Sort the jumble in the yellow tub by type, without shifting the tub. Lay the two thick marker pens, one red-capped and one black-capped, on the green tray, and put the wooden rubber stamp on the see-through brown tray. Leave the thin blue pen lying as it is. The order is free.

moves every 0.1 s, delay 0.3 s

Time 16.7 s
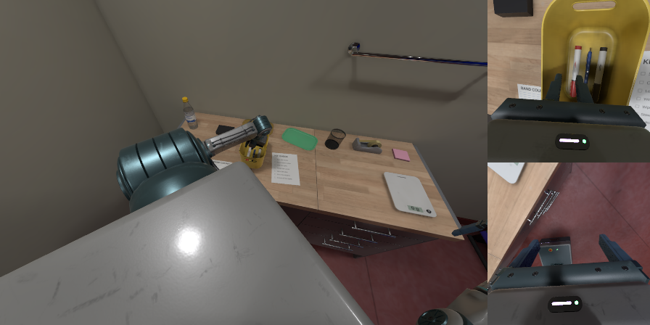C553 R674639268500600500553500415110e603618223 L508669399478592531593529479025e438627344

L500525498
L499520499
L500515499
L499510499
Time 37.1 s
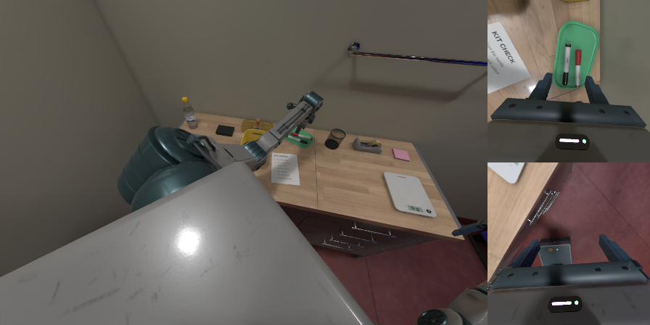C553 R674639268500600500553500415110e603618223 L578655424507594535545466582061e508624347

done
